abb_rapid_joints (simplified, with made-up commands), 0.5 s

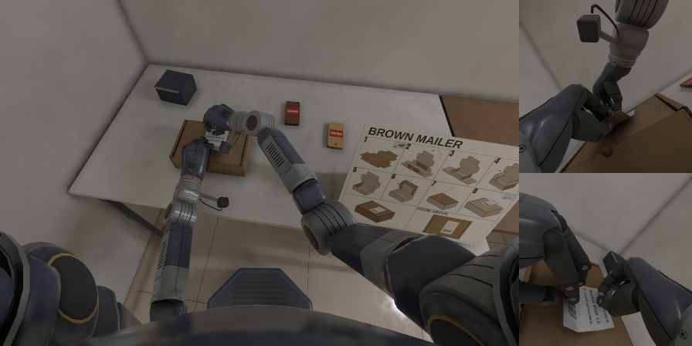R joints -24 38 -6 53 43 -38 -45, 600 164 91, 24 35 -91, 53 73 42, 5, tips 15 37 124, 21 56 125, 4 56 125, -13 58 122, -28 60 109. L joints 32 -15 -24 91 132 -20 -140, 522 162 99, 81 -9 -57, -57 7 -82, 0, tips 16 -41 124, 22 -51 126, 4 -52 125, -12 -48 121, -28 -49 110. Torso joints 618. Base. Head 0 60. Camera 100 1 682, 50 0 -87, 1 -100 0
T_ROB_R: MoveAbsJ [-23.6,38.1,-6.2,52.5,42.9,-37.5,-45.2], v10, fine, tool0;
T_ROB_R: g_MoveTo 4.5;
T_ROB_R: Set_thumb [15.0,36.9,124.4];
T_ROB_R: Set_index [21.1,56.5,125.2];
T_ROB_R: Set_middle [4.0,56.5,125.1];
T_ROB_R: Set_ring [-12.7,57.7,122.0];
T_ROB_R: Set_little [-27.6,59.7,109.5];
T_ROB_L: MoveAbsJ [31.5,-15.2,-24.3,91.0,131.8,-19.9,-139.5], v10, fine, tool0;
T_ROB_L: g_MoveTo 0.0;
T_ROB_L: Set_thumb [15.6,-40.5,123.6];
T_ROB_L: Set_index [21.9,-51.3,125.6];
T_ROB_L: Set_middle [4.5,-52.4,125.2];
T_ROB_L: Set_ring [-12.2,-47.5,120.6];
T_ROB_L: Set_little [-27.6,-49.5,109.7];
Set_torso [617.5];
Set_base [0.0,0.0,0.0];
Set_head [0.5,60.2];

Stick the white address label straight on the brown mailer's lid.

T_ROB_R: MoveAbsJ [-23.7,38.0,-6.2,50.6,44.2,-35.7,-47.1], v20, fine, tool0;
T_ROB_R: g_MoveTo 7.1;
T_ROB_R: Set_thumb [14.7,34.1,124.8];
T_ROB_R: Set_index [21.1,56.6,125.2];
T_ROB_R: Set_middle [4.1,56.6,125.1];
T_ROB_R: Set_little [-27.5,59.7,109.5];
T_ROB_L: MoveAbsJ [31.5,-15.0,-24.3,90.9,131.8,-19.7,-139.4], v10, fine, tool0;
T_ROB_L: Set_thumb [17.0,-49.0,120.7];
T_ROB_L: Set_index [20.8,-43.9,122.7];
T_ROB_L: Set_middle [4.6,-48.6,123.4];
T_ROB_L: Set_ring [-12.2,-47.3,120.5];
T_ROB_L: Set_little [-27.5,-49.4,109.7];
Set_base [0.0,0.2,0.0];
Set_head [0.6,60.2];
